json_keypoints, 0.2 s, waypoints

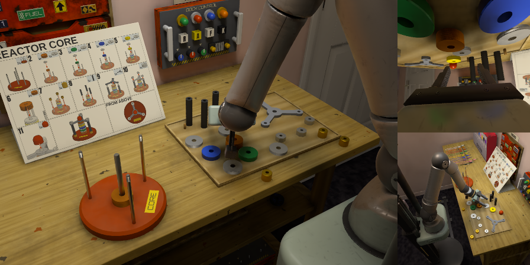R 491 77 921, 72 -40 -57, 48 88 0, 66. Base. Camera -211 582 1479, 70 -42 -58, -51 -86 1
{"arm": {"points": [404.6, 124.2, 989.5, 469.7, 39.1, 920.6, 511.3, 114.3, 920.6]}, "base": [0.0, 0.0, 0.000]}

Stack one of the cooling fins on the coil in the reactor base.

{"arm": {"points": [403.4, 122.6, 977.3, 468.7, 37.4, 908.6, 510.3, 112.5, 908.6]}, "base": [0.1, -0.5, 0.000]}
